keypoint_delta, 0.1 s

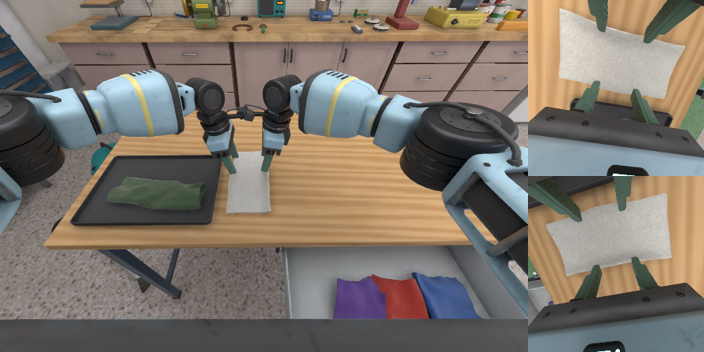R 3 423 436, -19 98 0, 0 0 100, 54. L -92 427 430, 20 98 0, -1 0 -100, 56. Base. Head 0 49. Camera 1360, 0 75 66, 100 0 0

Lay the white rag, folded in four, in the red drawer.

R500504500 L500504500 B500500500
